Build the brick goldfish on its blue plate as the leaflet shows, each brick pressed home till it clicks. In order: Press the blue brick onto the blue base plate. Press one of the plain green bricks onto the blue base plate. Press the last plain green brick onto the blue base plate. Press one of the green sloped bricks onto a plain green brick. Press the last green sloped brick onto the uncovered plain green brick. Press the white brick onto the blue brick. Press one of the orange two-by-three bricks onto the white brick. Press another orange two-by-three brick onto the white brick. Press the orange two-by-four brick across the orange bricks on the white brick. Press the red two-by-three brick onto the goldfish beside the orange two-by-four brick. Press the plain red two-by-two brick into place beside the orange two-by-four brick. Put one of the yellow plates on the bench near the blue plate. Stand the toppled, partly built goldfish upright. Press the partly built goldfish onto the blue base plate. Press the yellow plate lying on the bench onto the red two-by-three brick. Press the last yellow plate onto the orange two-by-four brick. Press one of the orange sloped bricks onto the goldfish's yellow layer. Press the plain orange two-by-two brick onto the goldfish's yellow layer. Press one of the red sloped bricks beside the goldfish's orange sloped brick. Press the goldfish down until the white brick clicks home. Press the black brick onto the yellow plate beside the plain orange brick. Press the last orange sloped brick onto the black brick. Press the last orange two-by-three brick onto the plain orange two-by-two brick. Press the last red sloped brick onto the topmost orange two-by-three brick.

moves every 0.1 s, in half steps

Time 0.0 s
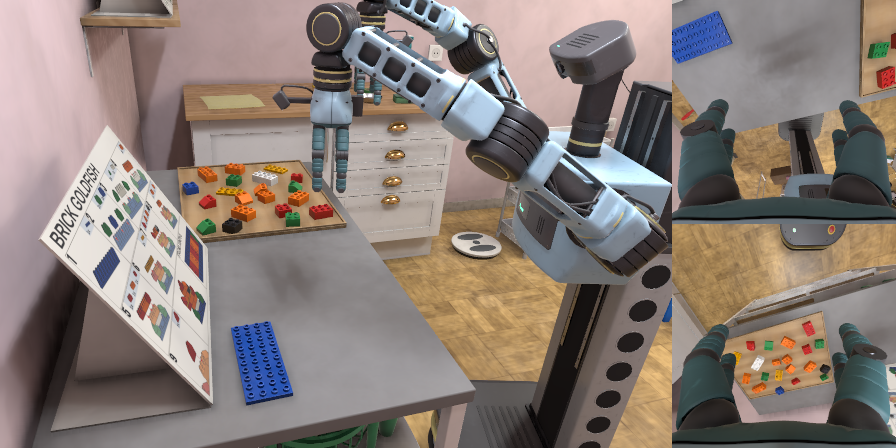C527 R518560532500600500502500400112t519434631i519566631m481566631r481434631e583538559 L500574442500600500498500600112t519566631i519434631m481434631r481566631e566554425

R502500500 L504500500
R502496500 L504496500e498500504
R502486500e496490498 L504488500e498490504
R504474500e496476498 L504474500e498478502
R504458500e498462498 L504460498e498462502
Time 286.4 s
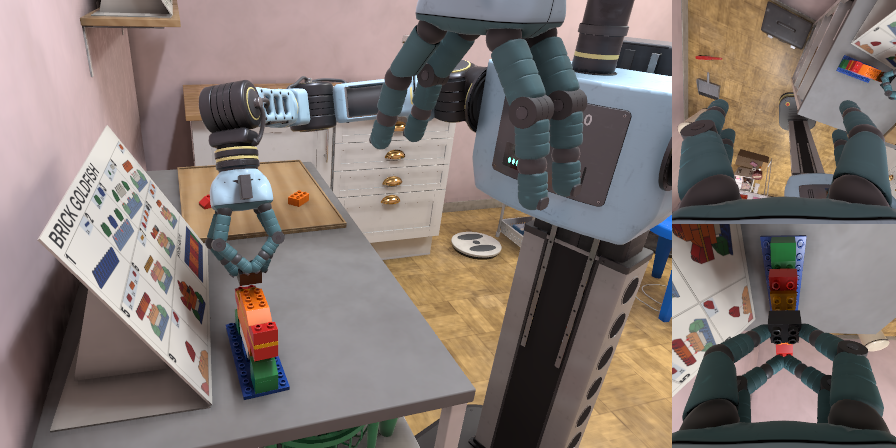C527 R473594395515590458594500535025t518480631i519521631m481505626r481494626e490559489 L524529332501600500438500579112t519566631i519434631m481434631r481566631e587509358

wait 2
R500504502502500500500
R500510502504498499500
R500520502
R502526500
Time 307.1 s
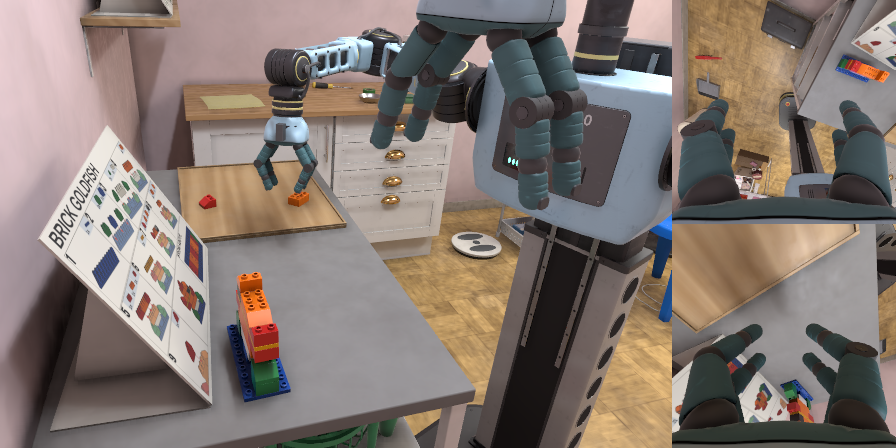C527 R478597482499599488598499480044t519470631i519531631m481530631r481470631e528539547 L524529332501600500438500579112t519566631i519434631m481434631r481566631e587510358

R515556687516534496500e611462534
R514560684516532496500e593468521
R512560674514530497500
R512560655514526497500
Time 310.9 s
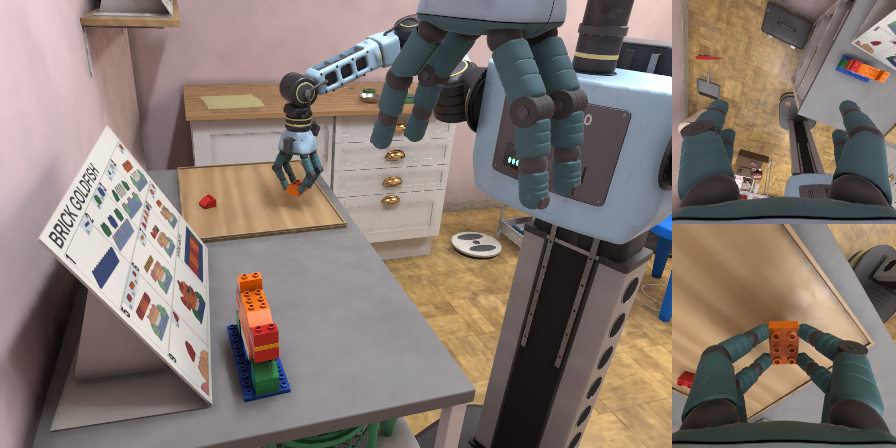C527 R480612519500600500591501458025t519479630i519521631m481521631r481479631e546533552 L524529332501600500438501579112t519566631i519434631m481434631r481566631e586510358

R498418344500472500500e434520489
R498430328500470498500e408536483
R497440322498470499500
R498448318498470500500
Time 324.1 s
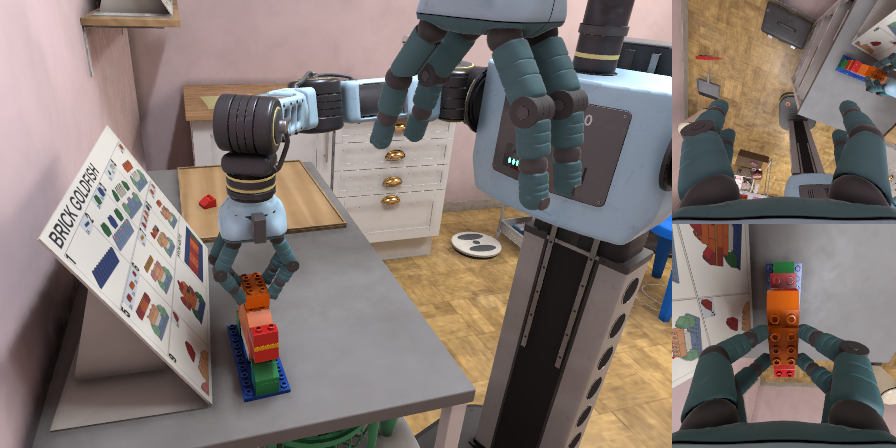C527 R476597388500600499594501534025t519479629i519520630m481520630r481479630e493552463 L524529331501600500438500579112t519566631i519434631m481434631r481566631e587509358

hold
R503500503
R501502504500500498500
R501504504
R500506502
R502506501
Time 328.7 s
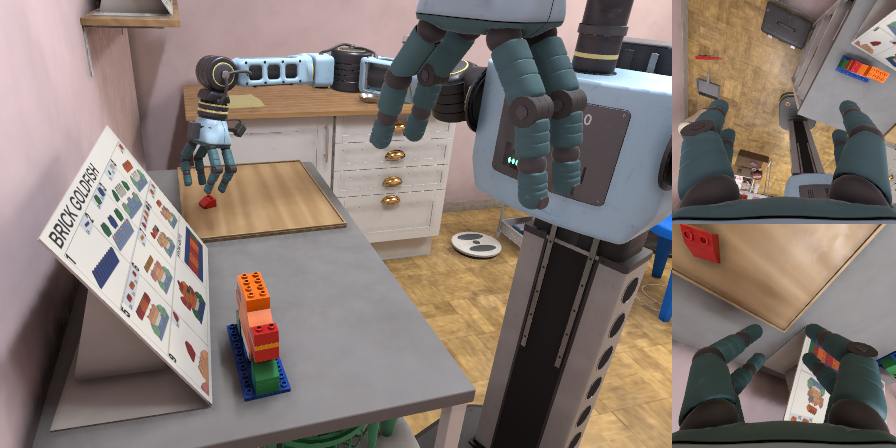C527 R434602489486597480579499439044t519470631i519530631m481529631r481470631e509549534 L524529332501600500438500579112t519566631i519434631m481434631r481566631e587509358

R441556666494548508500
R447556648496542509500
R460550616497534507500
R472542583499524506500
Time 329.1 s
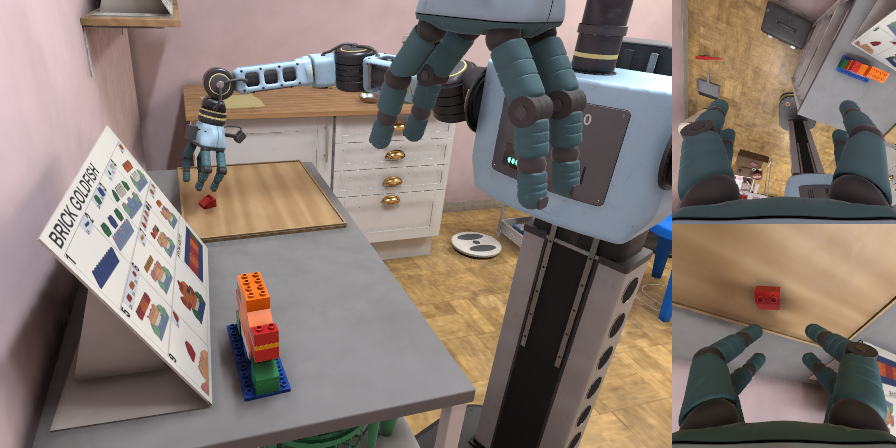C527 R425610511479596481564499424044t519470631i519530631m481529631r481470631e512548537 L524529332501600500438500579112t519566631i519434631m481434631r481566631e587509358

R486528546
R495516522
hold
hold
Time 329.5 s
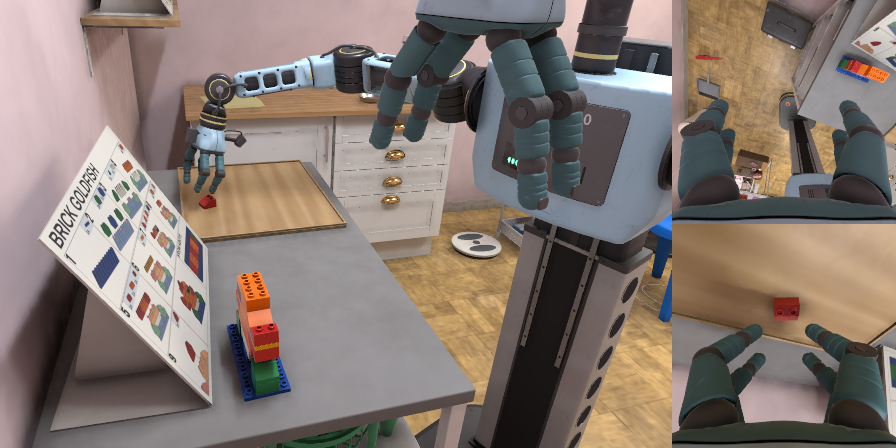C527 R424613516477596482561500421044t519470631i519530631m481529631r481470631e512548537 L524529332501600500438500579112t519566631i519434631m481434631r481566631e587509358

hold
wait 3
R503496495
hold
hold
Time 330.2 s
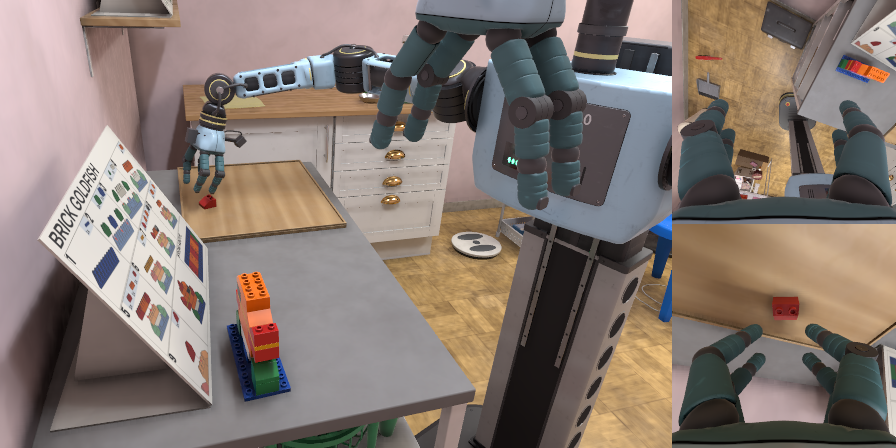C527 R424613515477596482561500421044t519470631i519530631m481529631r481470631e512548537 L524529332501600500438500579112t519566631i519434631m481434631r481566631e587509358

hold
R504498499
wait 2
R504514499i500499500m500499500r500501500
R506530499498500500500t500504500i500493499m500493499r500507499
R506544499t500500501i500499500m500499500r500501500
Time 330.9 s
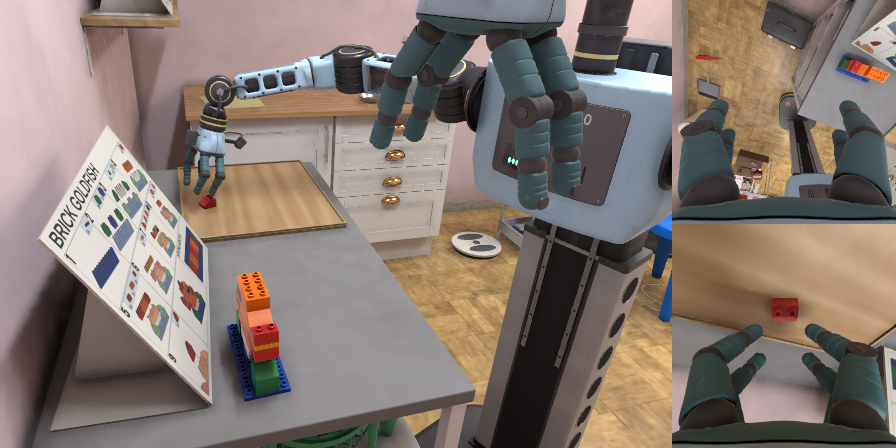C527 R424615515477596482561500421041t519471631i519529631m481528631r481472631e512549537 L524529332501600500438500579112t519566631i519434631m481434631r481566631e587509358

R504544499t500506499i500492498m500492498r500509498
R504534499t500499500i500501500m500502500r500499500
R504522499t500499500i500502501
Rm500504501r500496501
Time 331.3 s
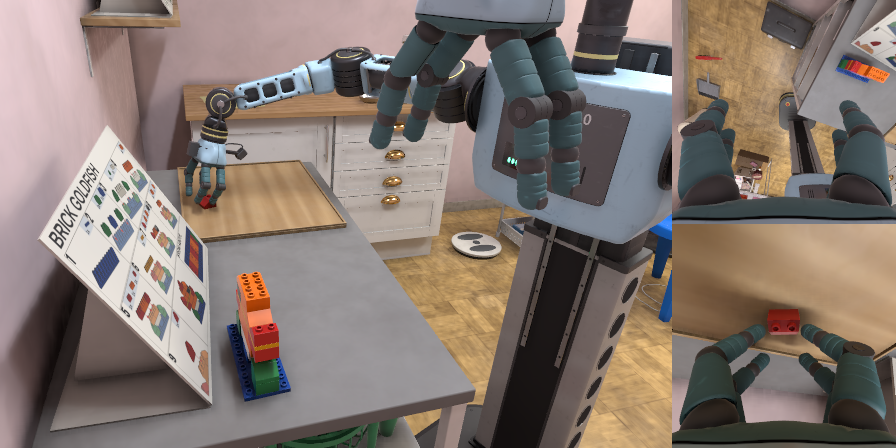C527 R424621515477595481561500421037t519472631i519526630m481526630r481474630e511550536 L524529332501600500438500579112t519566631i519434631m481434631r481566631e587509358

hold
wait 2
R502498500
hold
Rt500512500i500488500m500488500r500512500
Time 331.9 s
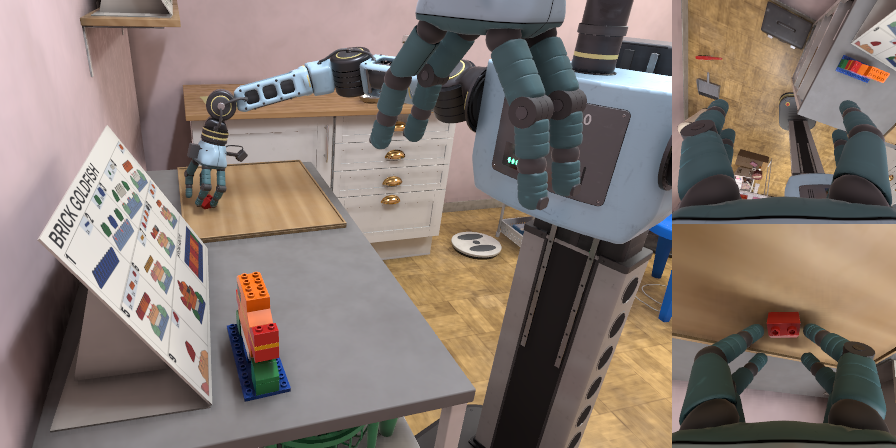C527 R424622515477595481561500421040t519472631i519528631m481528631r481472631e511550536 L524529332501600500438500579112t519566631i519434631m481434631r481566631e587509358

hold
Rt500506500i500495500m500495500r500505500
Rt500504498i500490496m500493497r500507497
Rt500512494i500477490m500483492r500517492
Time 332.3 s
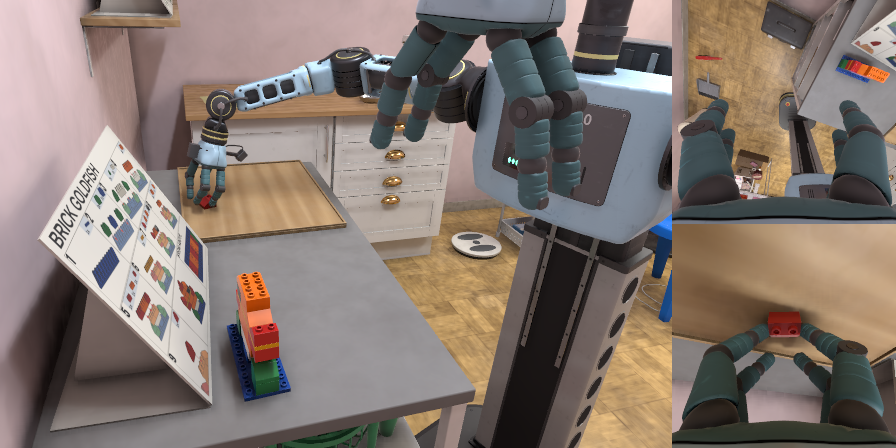C527 R424622515477595482561500421028t519478631i519523632m481518631r481482631e511550536 L524529332501600500438500579112t519566631i519434631m481434631r481566631e587509358

Rt500520491i500467484m500473486r500527486
Ri500470485m500479489
Rt500522491i500468484m500485492r500515492
Rm500486493
Rt500521492
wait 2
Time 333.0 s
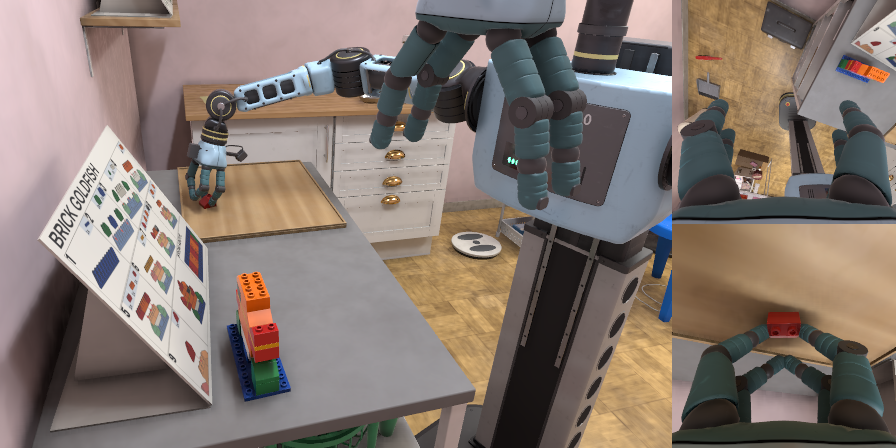C527 R424622515477595482561500421025t519479630i519521631m481506626r481495626e511550536 L524529332501600500438500579112t519566631i519434631m481434631r481566631e587509358

R505474495500498500500
R509446486500496500500
R520418454500486500500
R536402418500476500500
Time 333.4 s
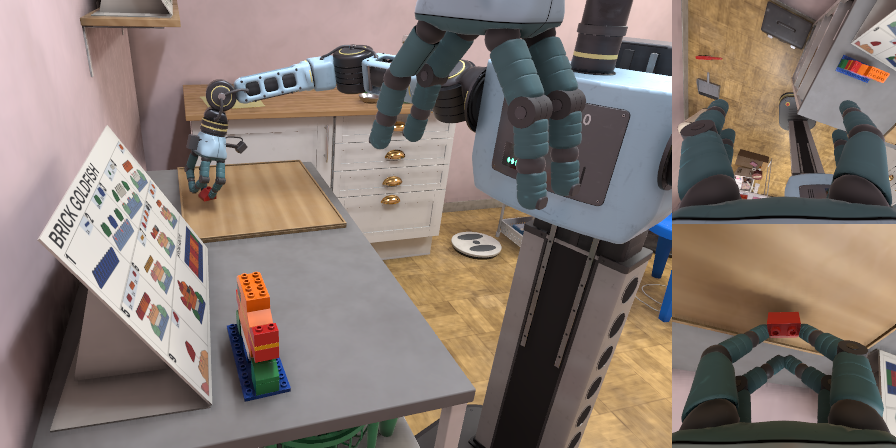C527 R425614511477595481564500423025t519479630i519521631m481505626r481495626e512548537 L524529332501600500438501579112t519566631i519434631m481434631r481566631e587509358

R550404381500468500500
R559412359500460500500
R564422343500456500500
R568432336500454500500
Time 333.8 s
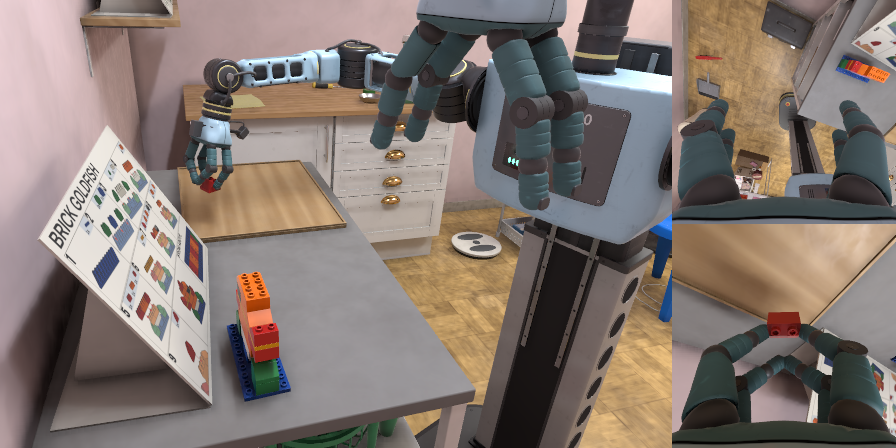C527 R434601490481596477578501437025t519480630i519521631m481505626r481495626e513546538 L524529332501600500438500579112t519566631i519434631m481434631r481566631e587509358

R569440332500452500500
R573448329500452498500
R573452329498450499500e446520445
R573456329498450499500e443518433 Le497502503
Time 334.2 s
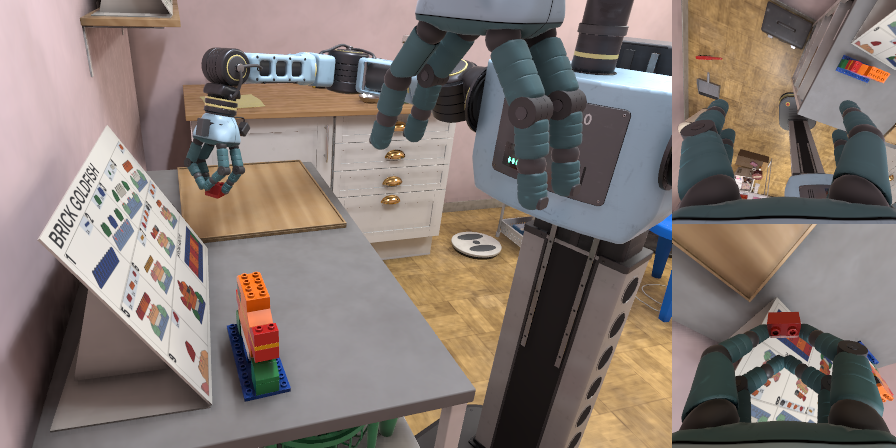C527 R444593464488596473591500459025t519480630i519521631m481505626r481495626e507549533 L524529332501600500438501579112t519566631i519434631m481434631r481566631e587509358

R575460328498450500500
R575462328498450500500
R575464328500452500500
R573468329500452500500
